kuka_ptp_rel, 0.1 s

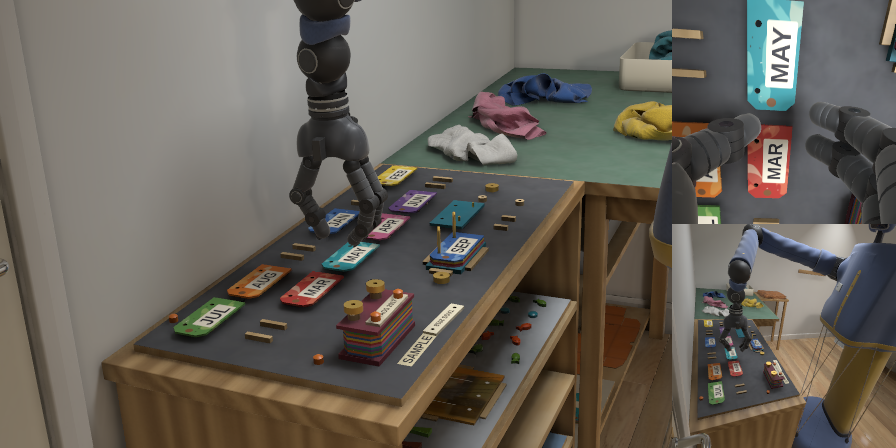R joints 102 14 -113 104 -68 7 -13, 684 50 91, -2 -1 -100, -98 -21 3, 39, tips 0 -31 176, 15 30 178, -15 30 178. Torso joints 705. Base. Camera -189 1099 617, 60 -72 -36, -78 -62 -6

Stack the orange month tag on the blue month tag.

PTP_REL {A1 -0.68, A2 -1.91, A3 -0.02, A4 -3.25, A5 0.02, A6 0.59, A7 -1.10}
GRIP(39.1)
